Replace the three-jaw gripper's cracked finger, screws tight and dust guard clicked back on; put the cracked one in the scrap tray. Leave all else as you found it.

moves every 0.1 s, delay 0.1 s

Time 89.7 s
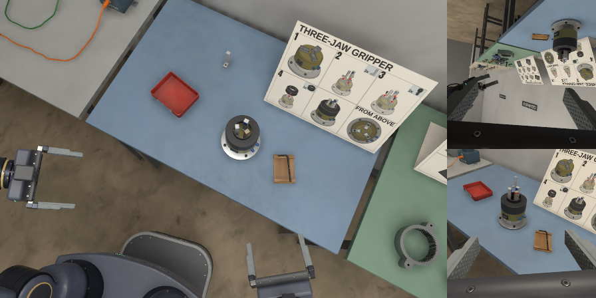C574 R531687247492541591597482517110e472626169 L416680282590544497504500600110e346629212

hold
B504501498
B513502494
R500500501 L500500501 B525504489
B536506483
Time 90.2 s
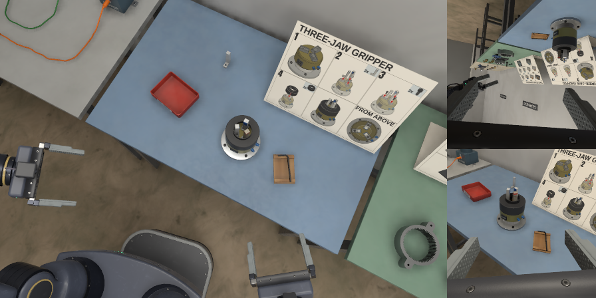C574 R532687250493541591597482515110e472626173 L418680286590544495505500600110e347629218

B546507478
B556508475
B560509473
B562509471
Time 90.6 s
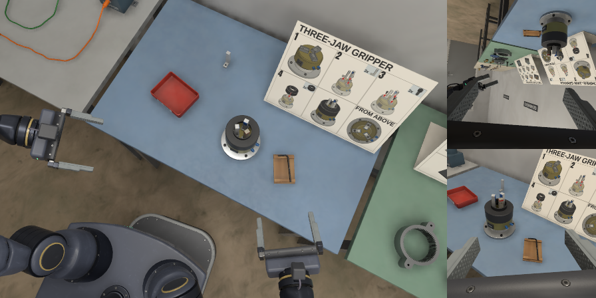C574 R539687263499541591598482509110e473626187 L427680307589544490511500599110e351629238

B562509471
B560508472
B554508475
B545507479
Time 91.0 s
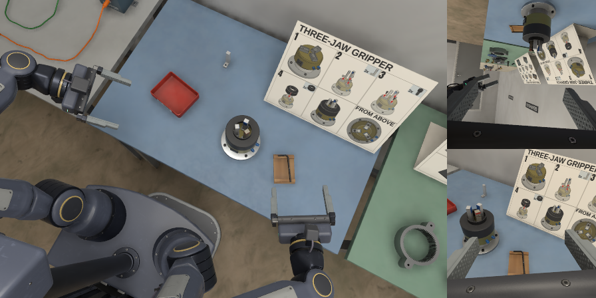C574 R550688281508542591598482500110e478626213 L443680335588544481521501598110e361629277

B536505483
B523503489
B510502495
hold
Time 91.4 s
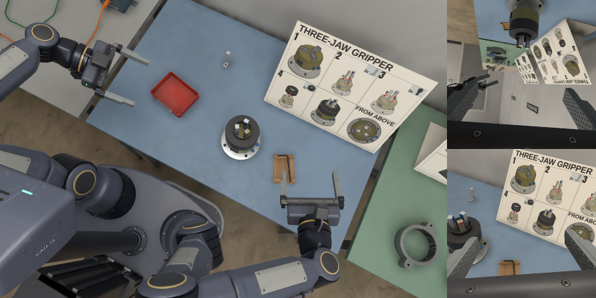C574 R555688287511541590598482496110e480626222 L449680345587544478524501597110e366629289

hold
hold
hold
R501516505497500501460 L514507497501501502470
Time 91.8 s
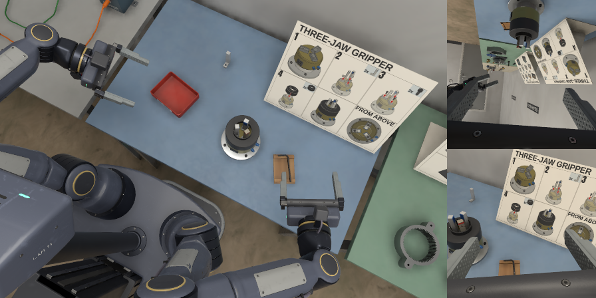C574 R554688287511541590598482496110e480626222 L449680344587544478524501597110e366629290

R501533509494499503460 L529515493502502504500
R502549514491498505460 L544523490502503506500
R503557517489498506500 L552527489502503507500
R503562518489499506460 L555529488502503507500
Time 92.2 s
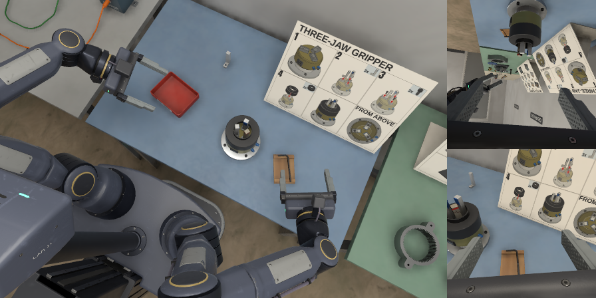C574 R555707293506553585599489500088e495626225 L466689341582551475529500596083e370629301

R503562517488499506460 L556529488503503507500
R502562517488499505460 L556530488503503507500
R503560517488499505470 L556530487503504507500
R501545512491499504500 L555528488503504507500
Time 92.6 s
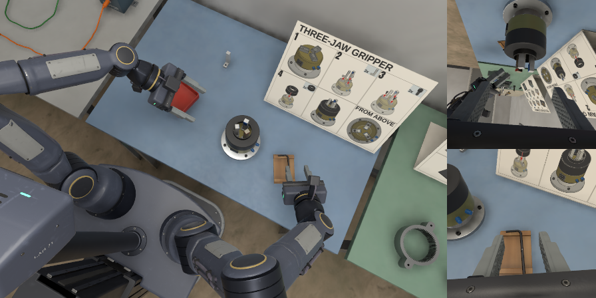C574 R556731300500565576600496503037e513629229 L488701336576560473533500594080e380630315

R500529507494500502500 L553527488502503506500
R500514503 L542522490502502505500
L526514493502501503500
R498498499500500500500 L511505497501501501500
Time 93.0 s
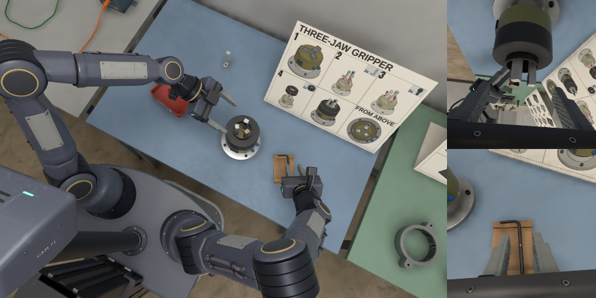C574 R557742303498571571600500504029e526635235 L509712332568567472538500593080e403634328

L503501499
hold
hold
L499500499
hold
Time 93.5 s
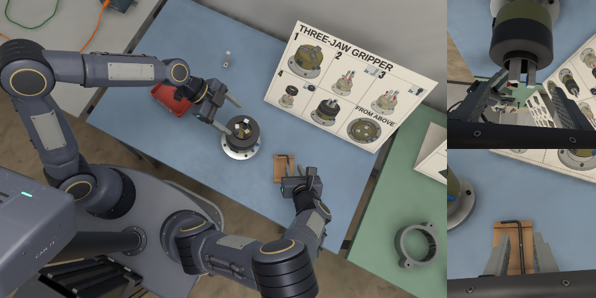C574 R557742303497571571600500504029e526634235 L510712331568568472538500592080e405634328

hold
R498499499
hold
hold
hold
